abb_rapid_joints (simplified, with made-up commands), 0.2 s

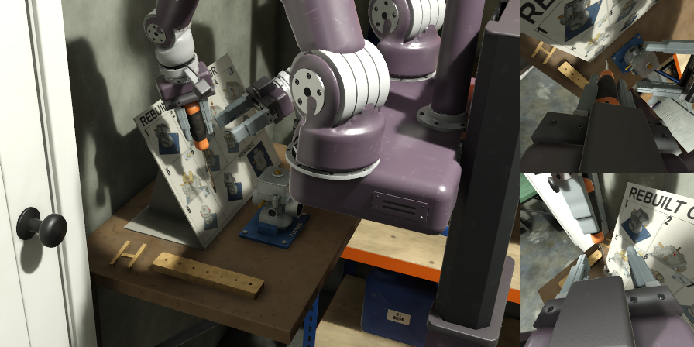R joints 29 25 65 100 -76 -67 -12, 369 -131 240, 56 71 -42, 79 -62 0, 64. L joints -27 27 38 81 27 37 -42, 403 -57 259, -11 -24 -96, -72 -64 25, 32. Torso joints 878. Base. Camera -191 1050 852, 34 -81 -48, -92 -40 3
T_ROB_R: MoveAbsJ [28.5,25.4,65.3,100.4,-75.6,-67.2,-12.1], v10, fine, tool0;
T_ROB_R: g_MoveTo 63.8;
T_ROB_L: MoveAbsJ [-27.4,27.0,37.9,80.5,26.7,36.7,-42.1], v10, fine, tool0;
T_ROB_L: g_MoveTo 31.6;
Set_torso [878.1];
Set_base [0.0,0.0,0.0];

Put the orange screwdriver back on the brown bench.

T_ROB_R: MoveAbsJ [25.8,30.5,63.3,95.5,-82.4,-71.7,-9.1], v150, fine, tool0;
T_ROB_L: MoveAbsJ [-27.5,27.0,37.9,80.5,26.6,36.8,-42.1], v10, fine, tool0;
T_ROB_L: g_MoveTo 22.5;
Set_base [0.2,0.1,0.0];
